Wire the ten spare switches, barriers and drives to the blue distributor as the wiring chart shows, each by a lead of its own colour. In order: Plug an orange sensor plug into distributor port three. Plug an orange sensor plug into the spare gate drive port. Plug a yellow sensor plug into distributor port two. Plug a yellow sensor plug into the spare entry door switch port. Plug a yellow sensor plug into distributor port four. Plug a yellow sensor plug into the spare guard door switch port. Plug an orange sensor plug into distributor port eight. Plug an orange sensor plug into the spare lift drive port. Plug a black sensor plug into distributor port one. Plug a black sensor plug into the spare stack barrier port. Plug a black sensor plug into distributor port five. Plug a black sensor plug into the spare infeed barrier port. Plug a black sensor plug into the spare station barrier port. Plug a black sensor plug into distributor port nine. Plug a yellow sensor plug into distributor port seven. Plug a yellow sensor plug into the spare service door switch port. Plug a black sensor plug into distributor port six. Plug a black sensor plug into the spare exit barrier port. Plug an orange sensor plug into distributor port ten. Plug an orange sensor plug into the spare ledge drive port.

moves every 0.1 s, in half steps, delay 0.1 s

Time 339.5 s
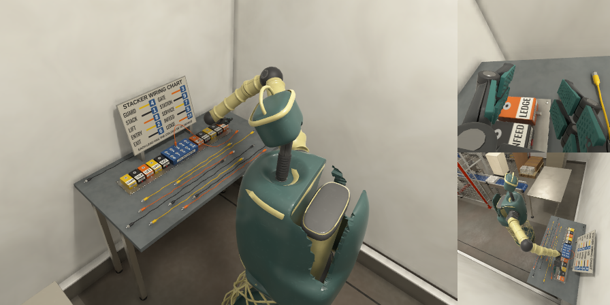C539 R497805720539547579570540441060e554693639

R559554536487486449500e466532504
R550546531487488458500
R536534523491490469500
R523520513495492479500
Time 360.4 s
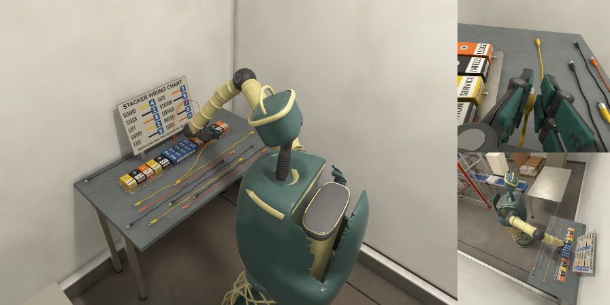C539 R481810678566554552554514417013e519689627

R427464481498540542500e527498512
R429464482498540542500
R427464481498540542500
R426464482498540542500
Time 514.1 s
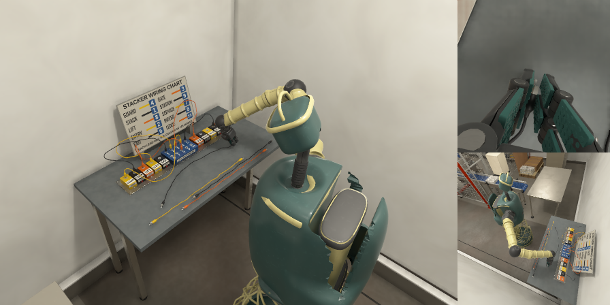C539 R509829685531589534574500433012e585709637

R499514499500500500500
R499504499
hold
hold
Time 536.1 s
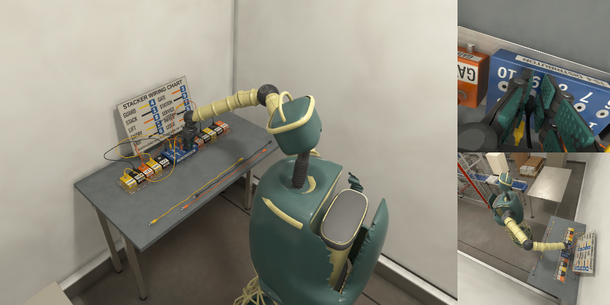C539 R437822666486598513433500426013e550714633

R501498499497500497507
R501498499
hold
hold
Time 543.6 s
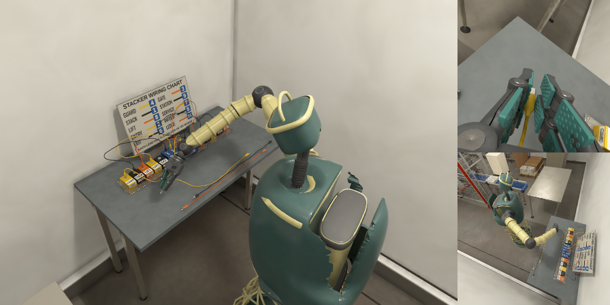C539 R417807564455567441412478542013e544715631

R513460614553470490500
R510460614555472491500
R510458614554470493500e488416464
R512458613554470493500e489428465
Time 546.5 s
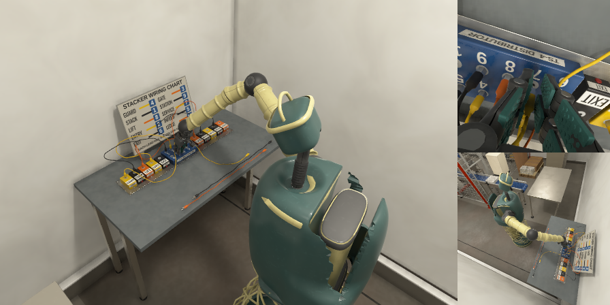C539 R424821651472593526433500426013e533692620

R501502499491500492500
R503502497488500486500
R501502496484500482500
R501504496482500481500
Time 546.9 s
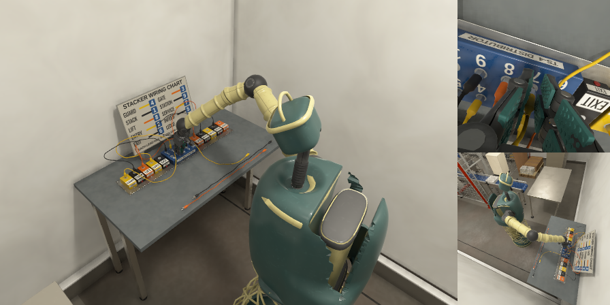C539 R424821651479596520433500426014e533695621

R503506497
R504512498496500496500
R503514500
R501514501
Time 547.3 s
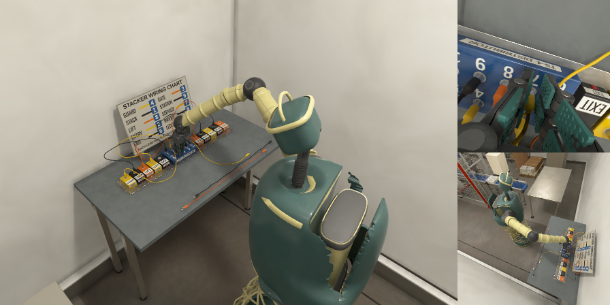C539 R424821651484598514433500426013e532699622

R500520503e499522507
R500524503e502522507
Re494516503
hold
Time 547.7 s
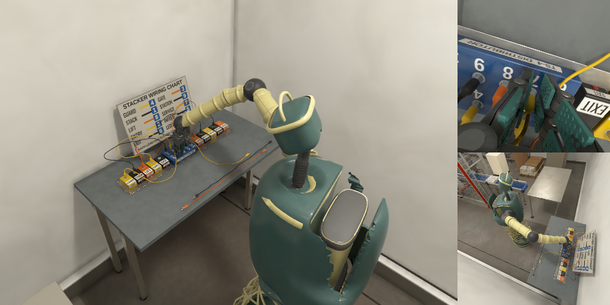C539 R424822651485598514433500426013e532701623

R503514500
hold
hold
R503508500
R503502500497500497510
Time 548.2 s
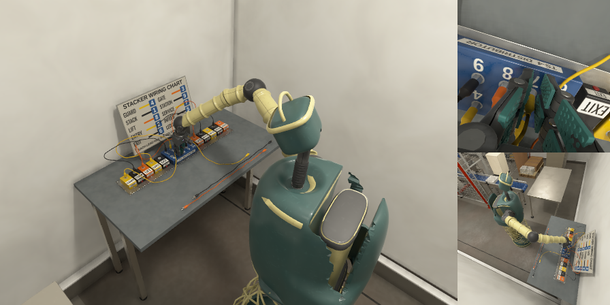C539 R424822651484598514433500426013e532701623

R503500500497500497507
hold
hold
R500494497
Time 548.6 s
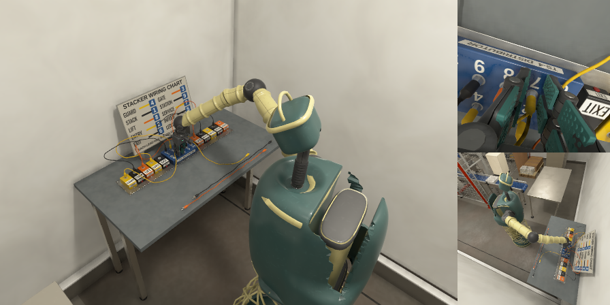C539 R425822651485598512433499426021e532701623

R500480497
R503460497
R508430494501498499500
R518408495504496496539e531444493
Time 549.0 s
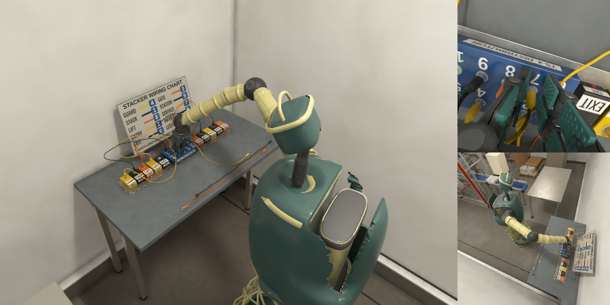C539 R425818651486598512433499426021e533698623

R550414500514486483500e531434488
R579434509523476470500e523428478
R595456516529472461500e513432474
R601472515530470457500e506442473
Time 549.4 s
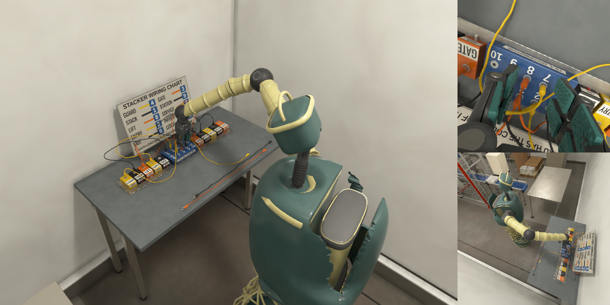C539 R433802651492598519439511421049e540684620

R601480515530468457500
R602482517530468457500
R602480517533468457500e495446465
R601480515531468455500
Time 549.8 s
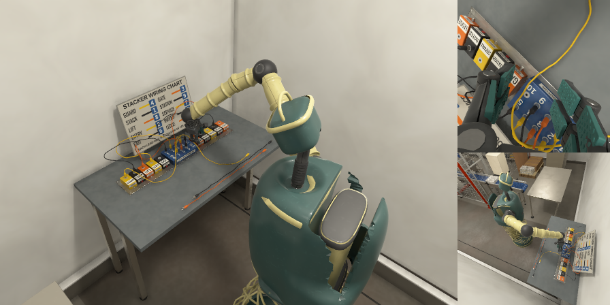C539 R458796655515588544472547416060e542671613

R601484515528468455500
R601490515524468454500e486466468
R601502515518468451500e484480476
R598514516513470449500e474492481
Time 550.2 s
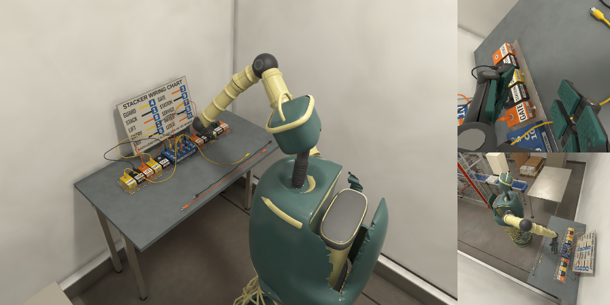C539 R480793659527569567511567427060e541661606

R594526514508472447500e467504485
R590536513501474446500e463516493
R585548512494476445500e458526498
R581554510490480444500e453536503
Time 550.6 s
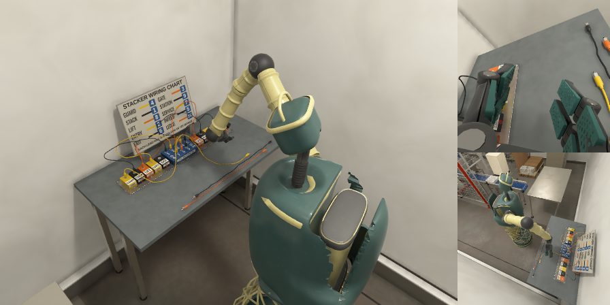C539 R501798663534553578551559438060e535661603

R577560509487482444500e451548506
R571560509486484445500e451552506
R564554508487486449500e453552506
R555544505489488456500e459548505
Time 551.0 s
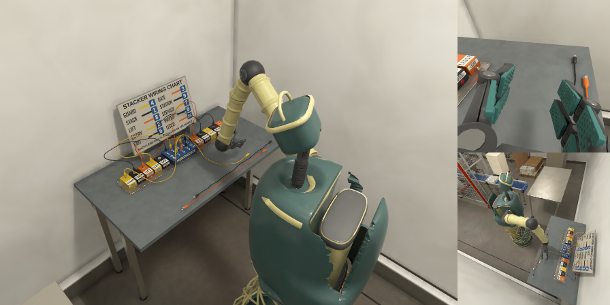C539 R518811666542544579579526444060e525671604

R541532503491490469500e472538504
R527522503495494482500e483526503
R513510501498498490500e490514502
hold
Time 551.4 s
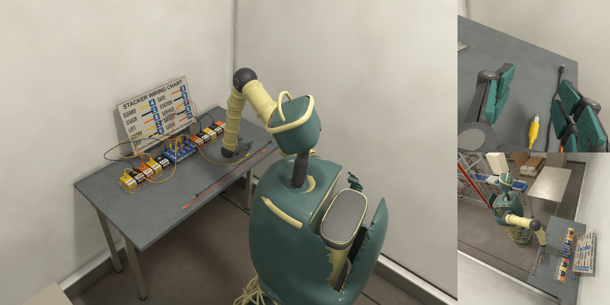C539 R528819667546538580586501449060e518679605

hold
hold
R503510494500504500462
R507524487500508500500
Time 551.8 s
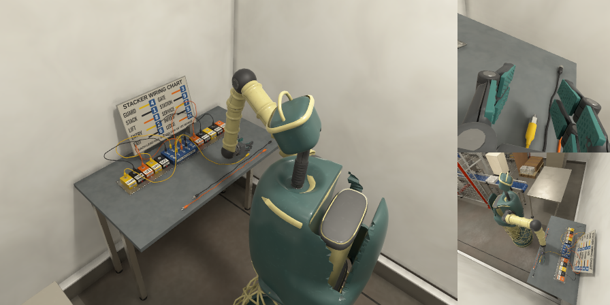C539 R528820667547538580586500449060e518680605

R508536480500512500500
R509542479500516500500e490540513
R508540483500512500500e492540514
R504534490500508500500e495530511
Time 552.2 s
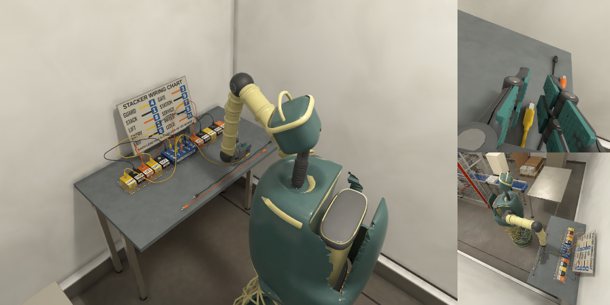C539 R530827663554537575581500442022e515687607

R503526494
R501520499
R499512499
hold
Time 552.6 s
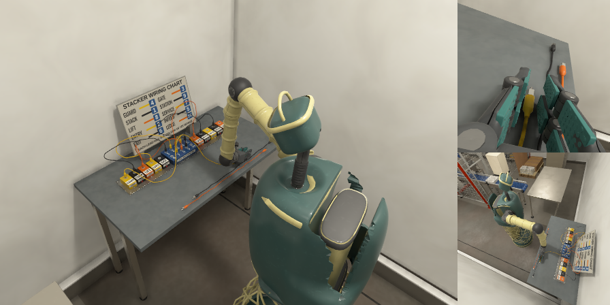C539 R530833662557537573579500439022e514693609

hold
R500500500500500500478
hold
hold
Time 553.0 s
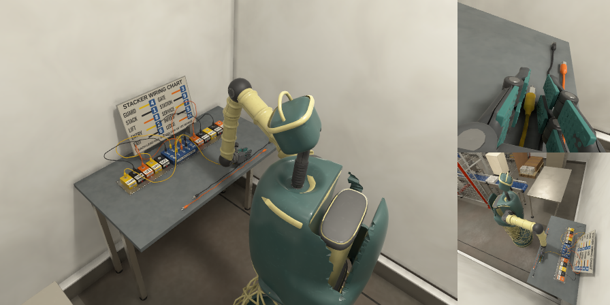C539 R530834662557537574579500439017e513694609

hold
hold
hold
R494484492
R487466482
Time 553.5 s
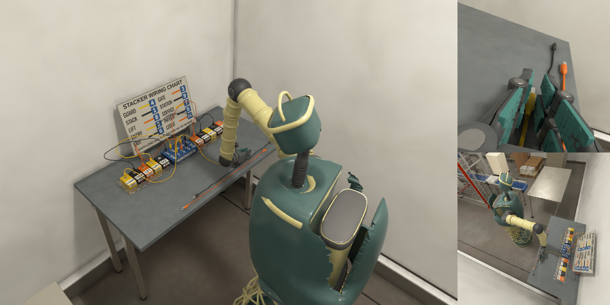C539 R530834662557537573579500439013e513694609

R478440474500500503500e512442481
R468422473499504507500e523426478
R459410494498516520500e549412486
R451408520497526533500e581410499
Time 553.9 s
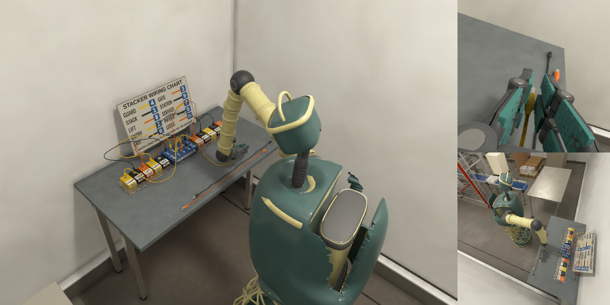C539 R524820657556541572578503438013e516682605

R450416541497532541500e599426514
R453426552496534545500e604448521
R454430558497534547500e603460522
R452430557497534547500e597472523
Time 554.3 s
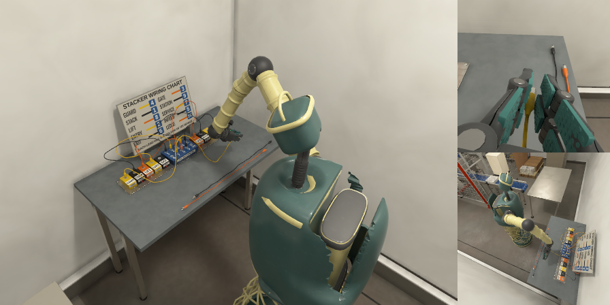C539 R513802666556561556556522420013e536665607

R452428554497534547500e590480521
R452428554497534547500e583490520
R452430554497534547500e577498520
R452430554497532547500e570502519
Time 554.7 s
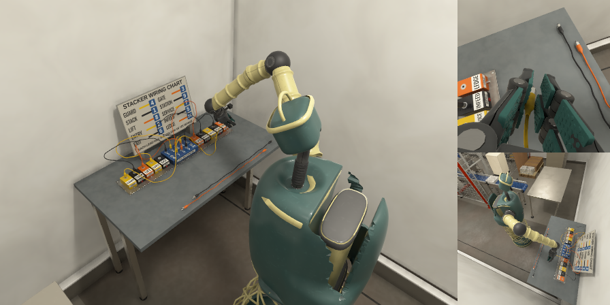C539 R502786678544580540522534409013e555661612

R451430555497532547500e561508519
R451428555497534547500e554512518
R452430554497534547500e547514517
R449430554497532547500e540516516
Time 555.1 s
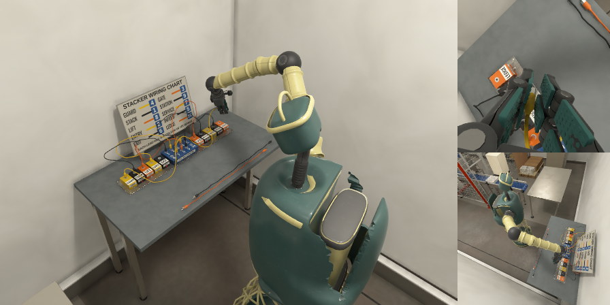C539 R491770691522593529486532406013e569663616

R446436557499534548500e530522518
R444448560500534547500e519528521
R437472570498532545500
R431500576498532545500
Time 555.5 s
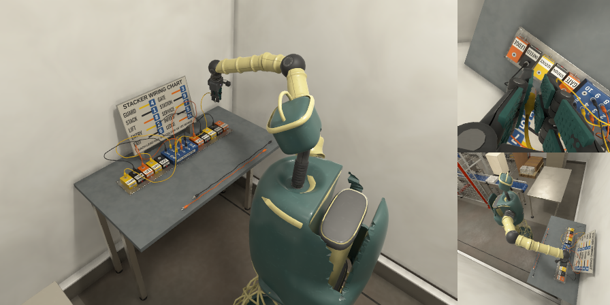C539 R479757704495597524453519414013e575668620

R436544571498530542500
R449580557500524535500
R475608529502514521500e492562529
R499622501503504508500e501552523
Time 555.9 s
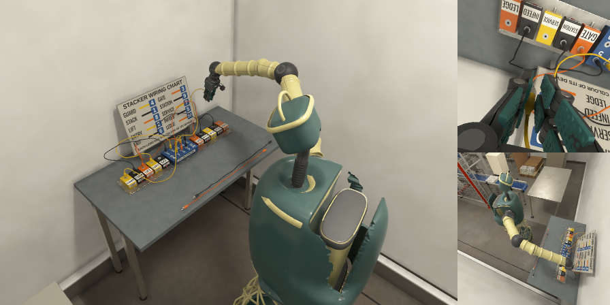C539 R467768718474593524433501426013e569681626

R507626487e498544517
R509624484e493544516
R508614486
R508598488
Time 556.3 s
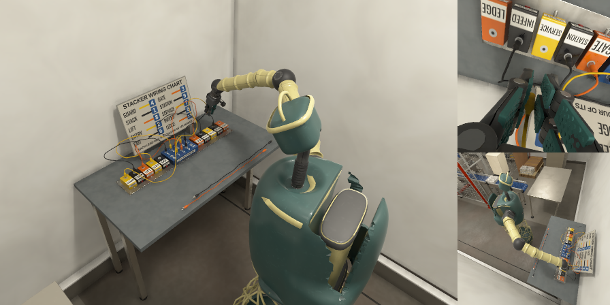C539 R468795717472593526432500426013e568691631

R507570490
R504542493
R503518494
R501504496
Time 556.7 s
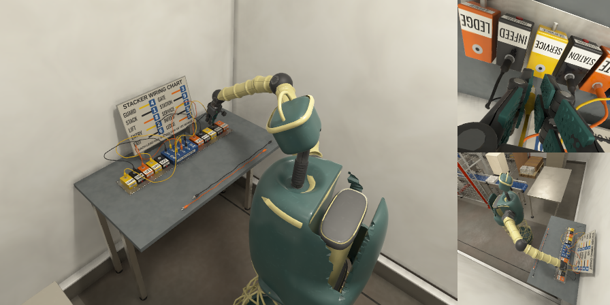C539 R469809716472593526433500426013e566698632

hold
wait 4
R500496497
hold
hold
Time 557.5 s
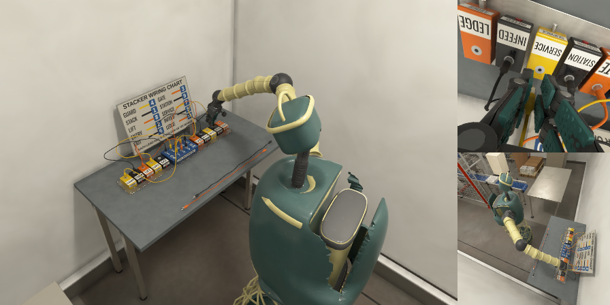C539 R469809716472593526433500426013e566698632

hold
R493518493
R487538488
R490544490
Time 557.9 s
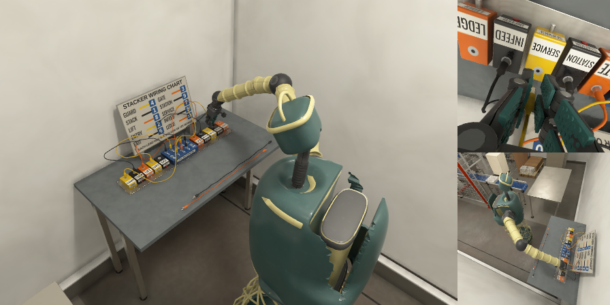C539 R468812715472593525433500426013e565698632

R496536496e495524506
R500526497e500520506
R503518497
R500508497499500499500
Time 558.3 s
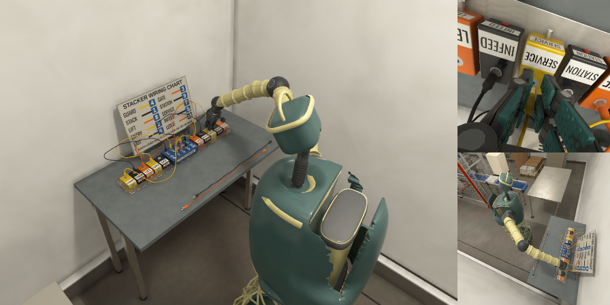C539 R468819714472593526433500426013e563703633

R500506497496500496500
R500500497491500492500
R500500497488500486500
R500500497485500483500
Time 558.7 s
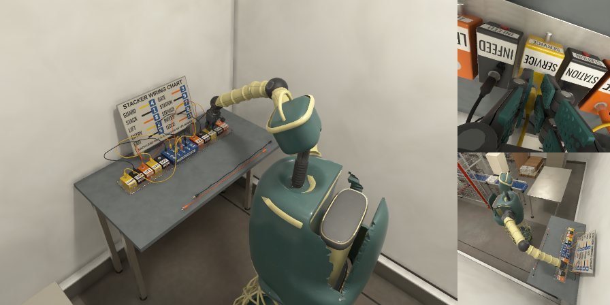C539 R468820714476595522433500426014e561705634

R500502497484500482500
R501506496488500489500
R501510496
R501512499
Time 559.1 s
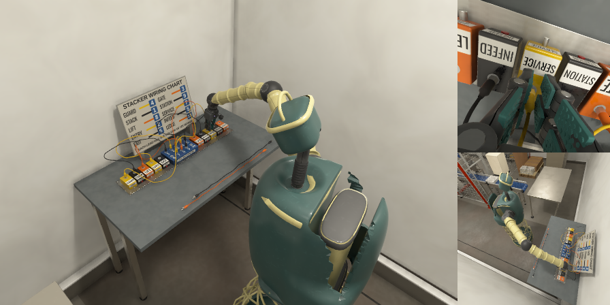C539 R468820714485598514433500426014e555709633

R500512500
R500516500
R500522500
hold
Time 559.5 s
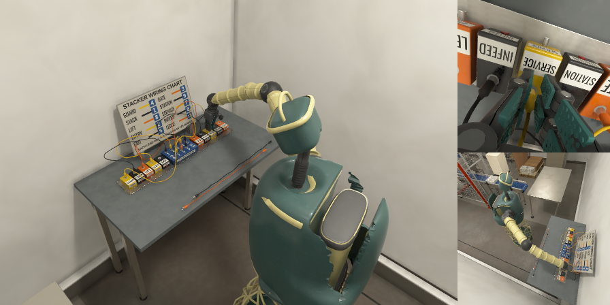C539 R468821714484598514433500426014e554710633

hold
R500512500
hold
hold
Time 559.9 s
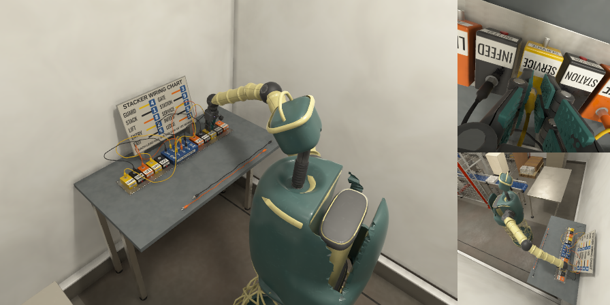C539 R468822714484598513433499426013e554711633

R501506499
R501500499498500496510
R501498499498500496507
hold
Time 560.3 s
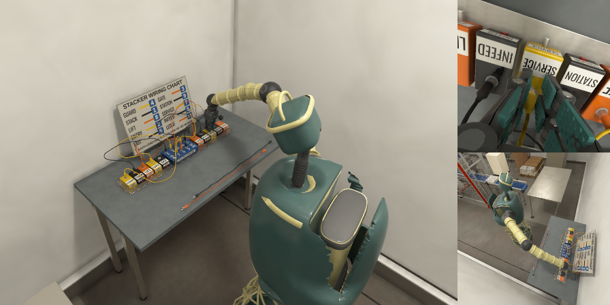C539 R468822714486598513433500426021e554710633

hold
R500494500
R501480499
R503458497
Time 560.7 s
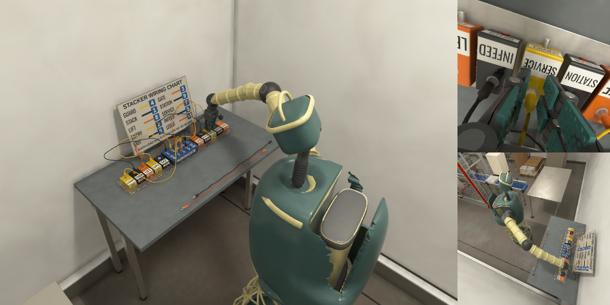C539 R468821714486598513433500426021e553710633

R507430493500498500500
R517410488498496496539e531448493
R548414487498488479500e527446489
R579432484496478463500e515448487
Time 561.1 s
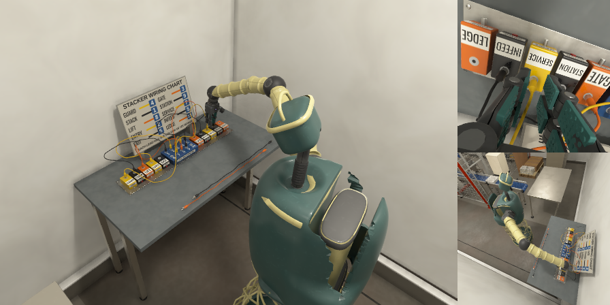C539 R471806713489599512435502424027e558701632

R594454482494472453500e504458487
R601472483493470449500
R603480484494470448500
R603480484493470446500
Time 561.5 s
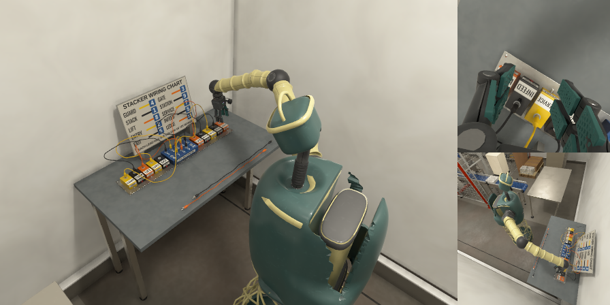C539 R492797710519598510456518412060e561692629

R603480481493470446500e488472486
R601480483496468446500e493472487
R603488484496466446500
R603494484496466449500
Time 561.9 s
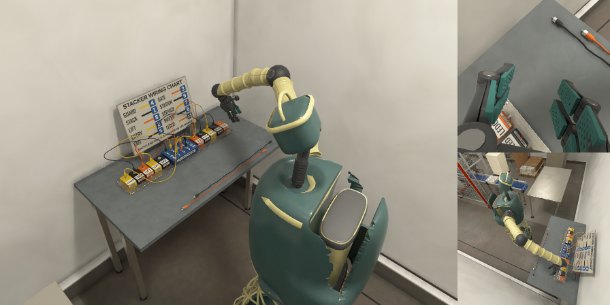C539 R515793707552584516487526404060e560684626

R600506484496464452500e491476486
R597518484497462453500e491482489
R597536484496458455500e488490492
R596548486496456458500e484494493
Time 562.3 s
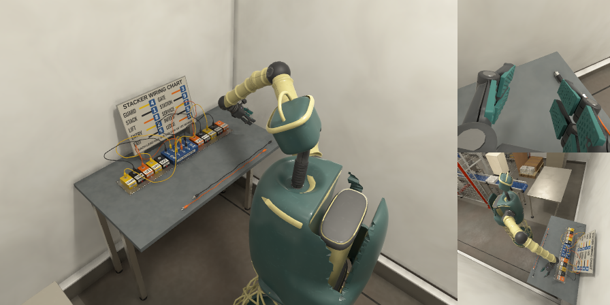C539 R537797704570563533524522405060e559679623

R593562486496454463500e480504498
R587570486496452466500e476516502
R576568486498456470500e476524505
R563560488498462476500e478528506
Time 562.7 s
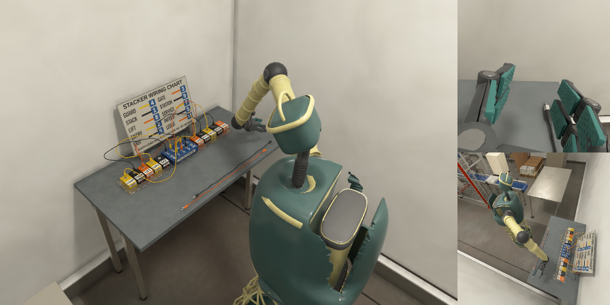C539 R557811702569545556559509420060e556679623

R548544490498472482500
R532528492498482487500
R515512495497490494500
hold
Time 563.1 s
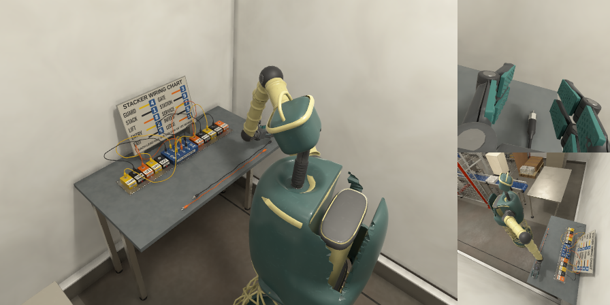C539 R566819701563538568573501432060e551685624

R500498497500500500500
hold
R500502497500500500462
R501510496
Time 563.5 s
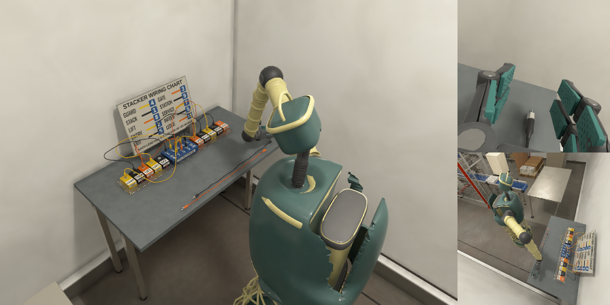C539 R567820700562538569574500433060e551685624

R505522491
R510536487500502500500e498528511
R509546484e498538514
R507542487e492536512
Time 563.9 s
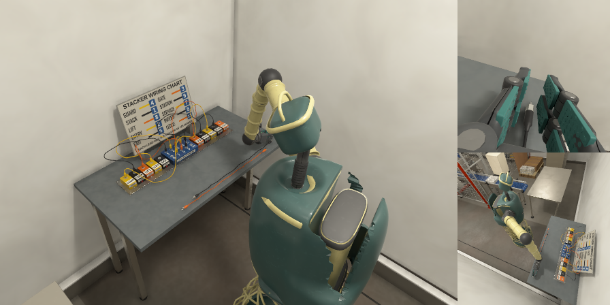C539 R568824699563538568574500432022e550689625

R504534490e492530509
R500526494e496524507
R500520497
R500510500
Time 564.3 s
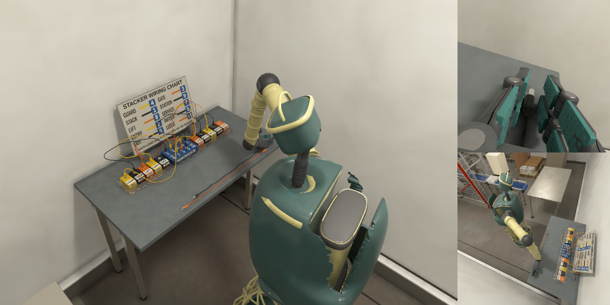C539 R569833697563538568573500432022e549696628

hold
hold
R499502499500500500478
hold
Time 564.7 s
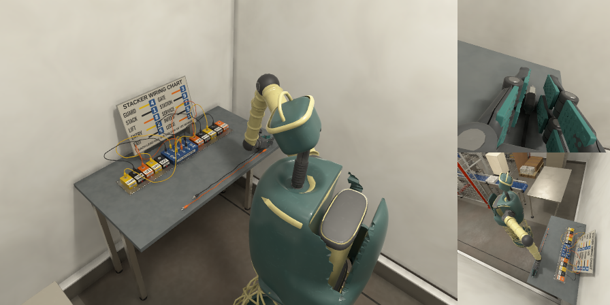C539 R569834697563538568574500432022e549697628

hold
hold
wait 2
R494486492
R485468483
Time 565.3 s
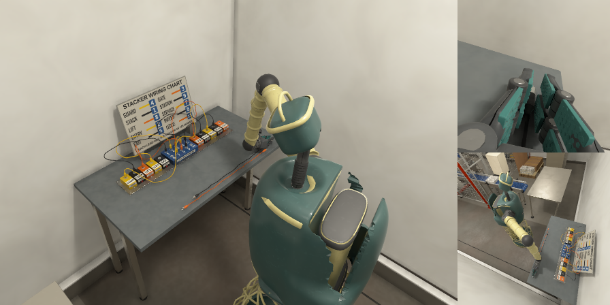C539 R569834697563537568573500432014e548697628

R472442474500502503500e504446481
R462426464500504506500e509430476
R437428459500510517500e518426473
R412438459501518531500e529432475
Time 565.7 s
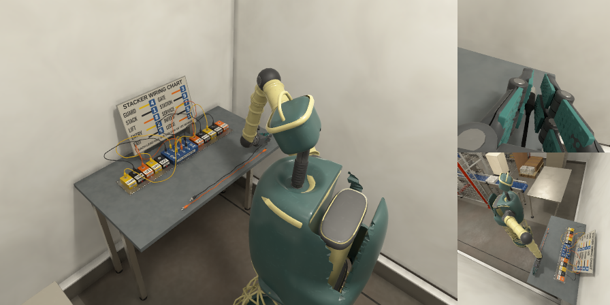C539 R563823692562539568573501432014e549686624

R396452462498524542500e541444483
R389464464497526550500e548456490
R386468464499526551500e547470494
R386468467499526551500e547478497
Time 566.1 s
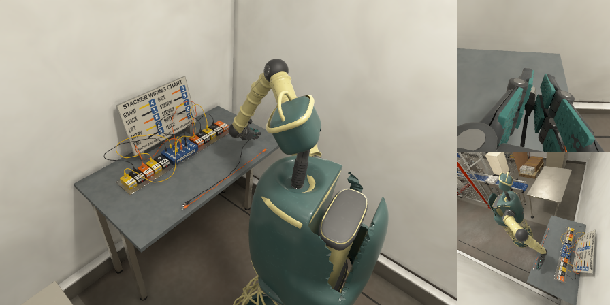C539 R542812683558558557558520421014e557673620

R384468465499526554500e544482500
R383468464499526554500e540488502
R384468465497526552500e534492502
R384468465499526554500e531496502
